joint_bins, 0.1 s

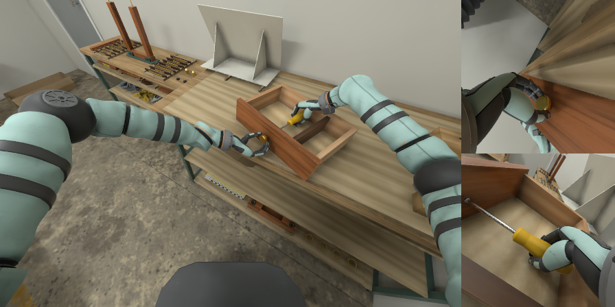R joints 63 54 -37 68 110 -76 8, 642 -256 39, -13 18 -97, 83 56 0, 0, tips 13 34 103, 19 43 103, 4 41 103. L joints 99 36 -109 88 43 31 -83, 536 -109 62, 58 -81 0, 73 52 44, 24, tips 10 -21 104, 20 -58 105, 5 -57 105. Torso joints 193. Base. Head 0 42. Camera 174 -3 464, 60 0 -80, 0 -100 0

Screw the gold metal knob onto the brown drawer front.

128 128 128 128 128 128 128 0 128 128 128 128 128 128 128 128 128 128 128 128 129 128 126 128 72 127 132 129 128 126 128 128 126 128 128 128 128 128 128 128
